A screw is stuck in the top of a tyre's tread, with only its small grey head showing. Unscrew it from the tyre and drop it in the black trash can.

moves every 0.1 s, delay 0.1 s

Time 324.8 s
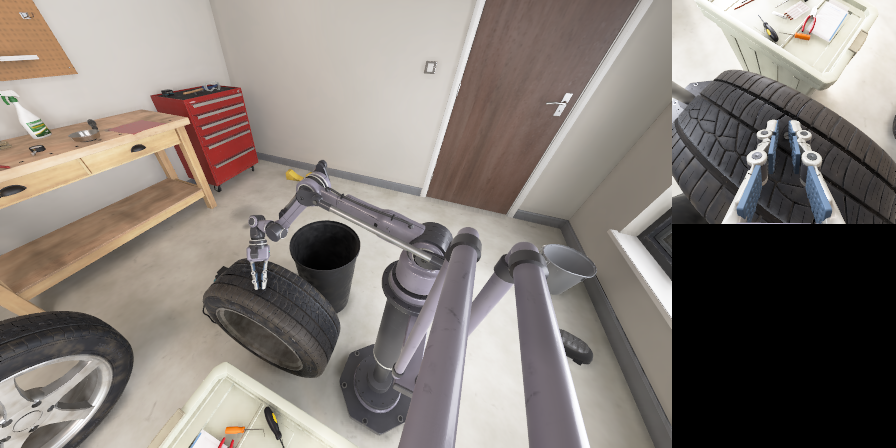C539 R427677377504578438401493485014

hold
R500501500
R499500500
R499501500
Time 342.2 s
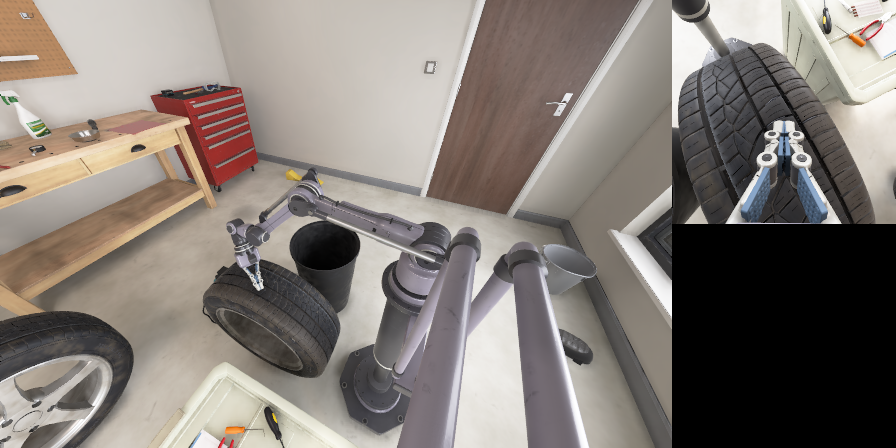C539 R425678376527587458421495439000

hold
hold
R500511499501498501500
R500511499502496501500
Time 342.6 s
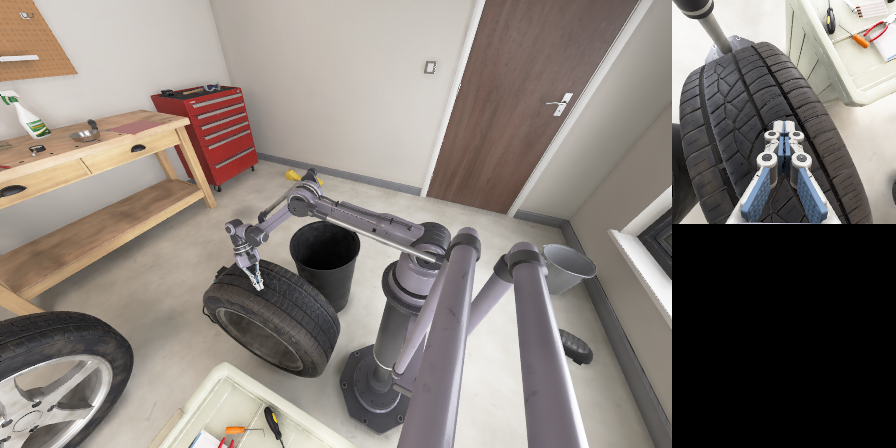C539 R425678376527587459422495437000

R500511499502495501500
R500511499502495501500
hold
hold
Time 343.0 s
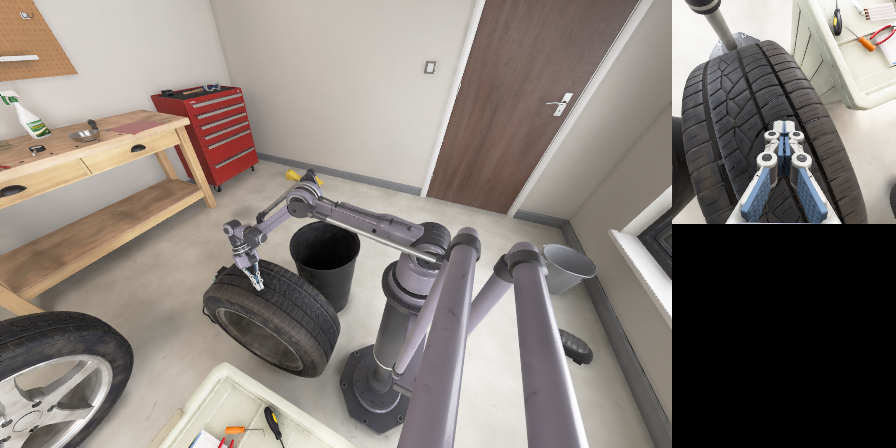C539 R425678376530588462426496432000

R500511499501497501500
R500511499502495501500
R500511499502494501500
R500511499502495501500
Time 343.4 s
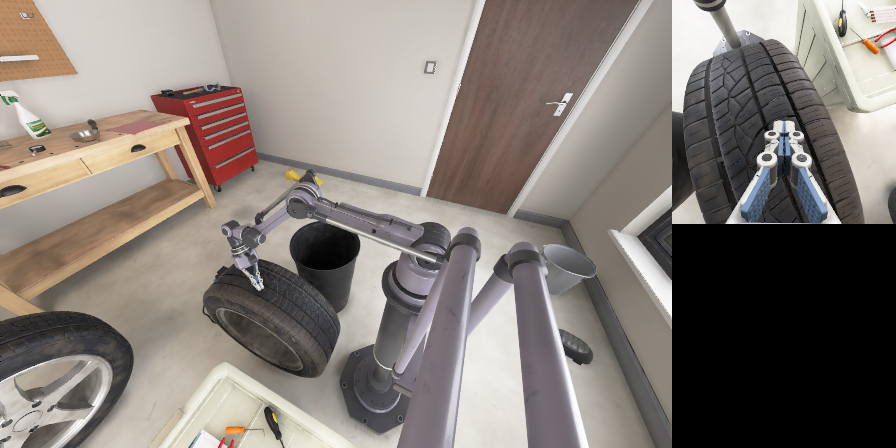C539 R425678376531588464429496429000

R500512499501497501500
hold
hold
R500511499501497502500
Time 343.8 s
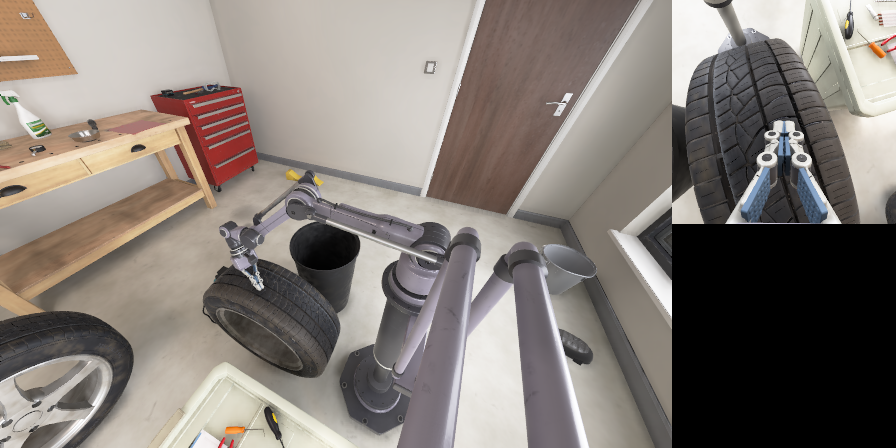C539 R425678376533588466432497426000

R500511499502495502500
R500511499502494501500
R500511499502494501500
R500511499501496501500
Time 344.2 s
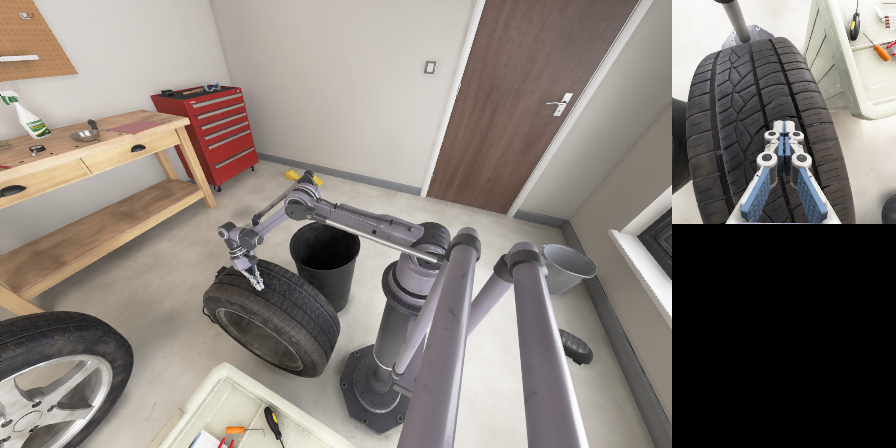C539 R426678375534589469437497423000

hold
hold
R500512499501497501500
R500512499501495502500
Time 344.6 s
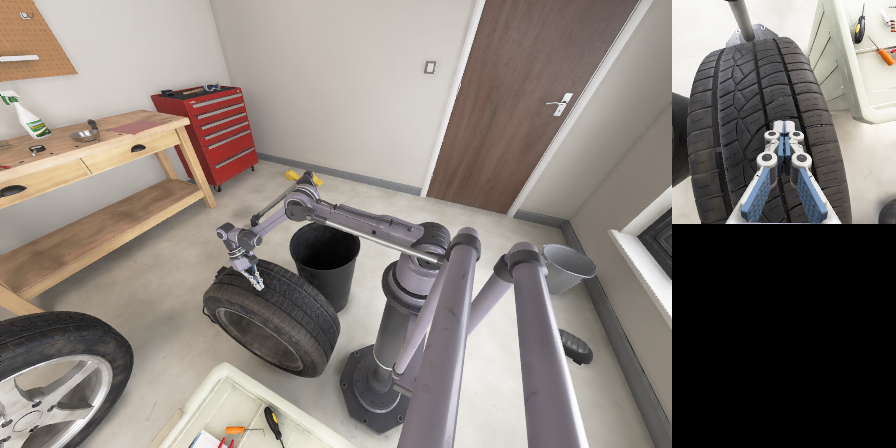C539 R426678375535589471439498421000

R500512499502494502500
R500512499502494501500
hold
hold
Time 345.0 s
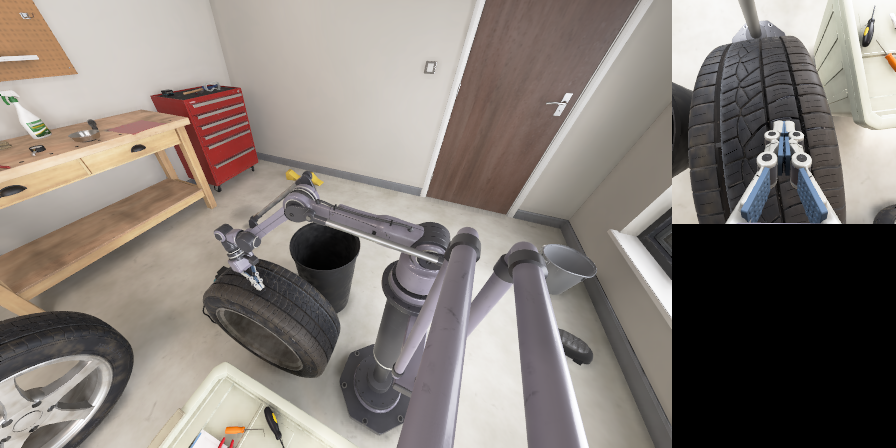C539 R426678375537590475446499416000

R500512500501497502500
R500512500501495502500
R500511500501494501500
R500511500501494501500
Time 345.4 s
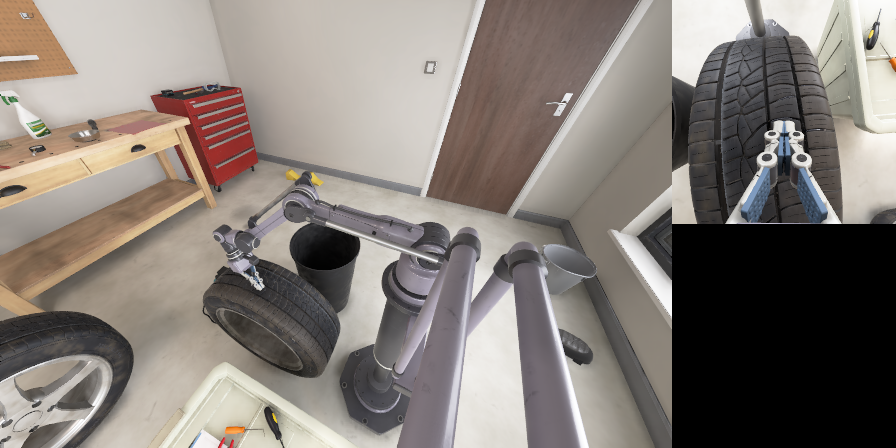C539 R426678375537590477449499414000

R500511500501496501500
hold
hold
R500508500
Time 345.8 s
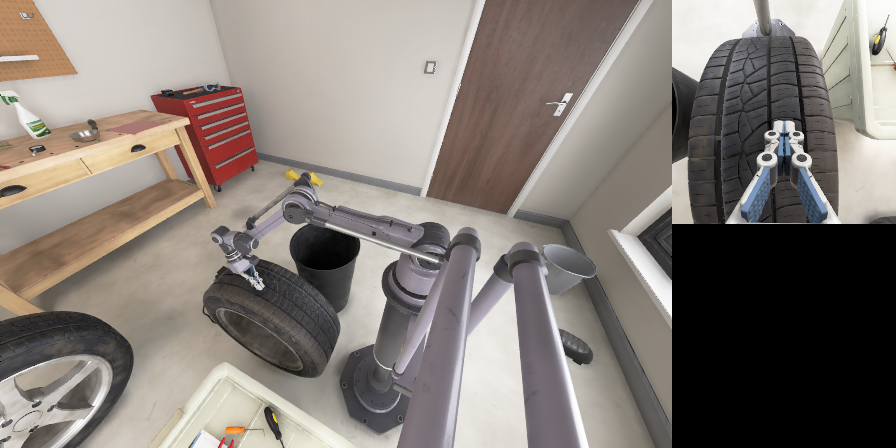C539 R426678375539590479454499411000

R500506499501500501510
R500503499500500501506
R499501499
R499501500
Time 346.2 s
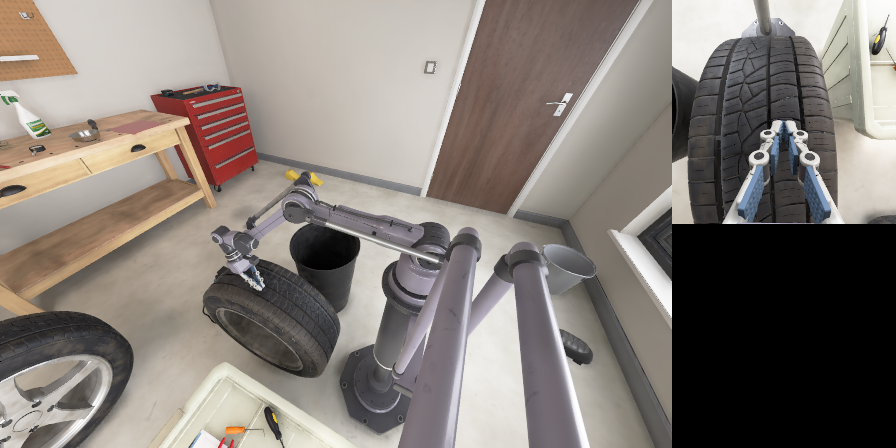C539 R426678375538590479454499411010

R499500500
hold
R500500500
hold
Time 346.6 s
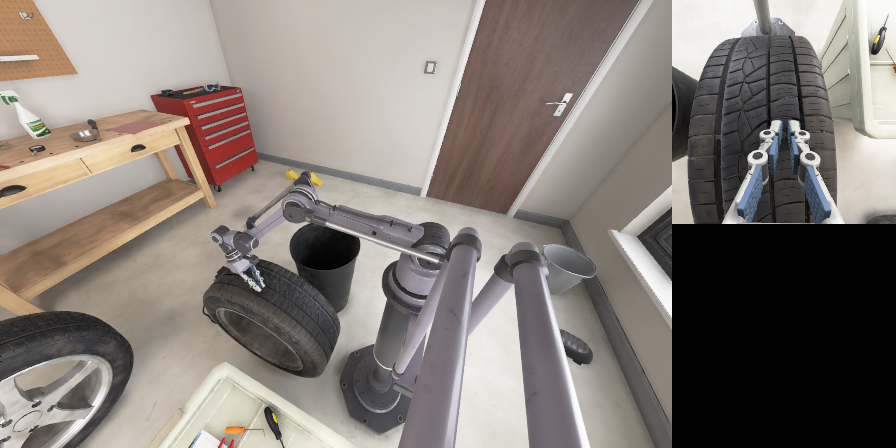C539 R425678375538590479454499411011

hold
R500499500
R500499500500501500500
R500500500500506500500
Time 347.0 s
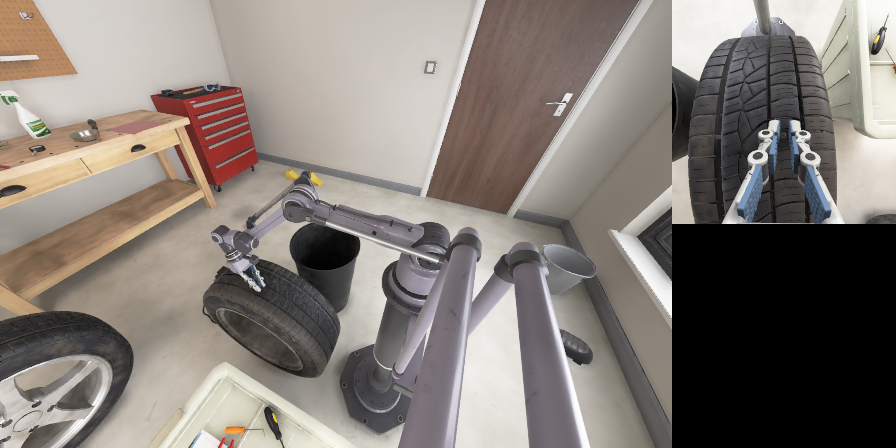C539 R426677375538590479454499411012

R500500500499511500496
R500500500498514500500
R500500500498515499500
R500500500497514499500
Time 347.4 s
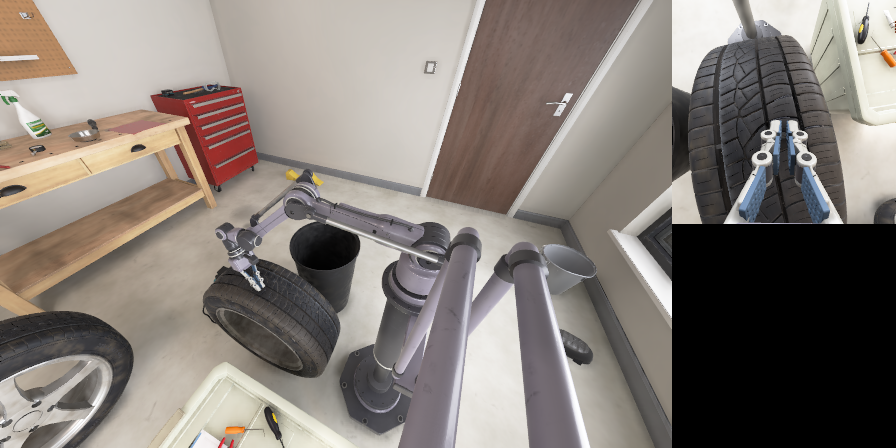C539 R426677375534590471439498420006

R500500501497514499500
R500500501497514499500
R500500500497514500500
R500501501497514500500
